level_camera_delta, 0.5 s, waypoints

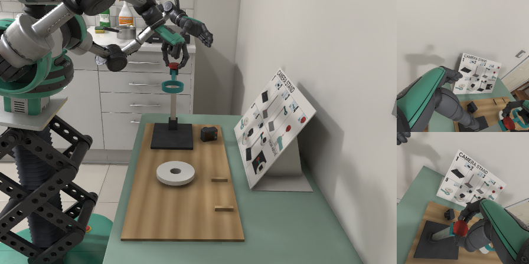R -69 344 1244, -1 100 2, 97 1 -25, 31, tips 14 23 124, 24 68 125, 6 69 126, -10 42 56, -22 42 51. L 1 291 1430, 1 46 -89, -100 -5 -3, 96, tips 15 12 123, 21 -106 124, 4 -106 125, -13 -107 122, -28 -104 102. Base. Camera 622, 2 44 90, 100 -5 0

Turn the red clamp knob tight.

R499500499498602501499t500499500i500501500m500500500r500499500l500500500 L500500500 B500500500
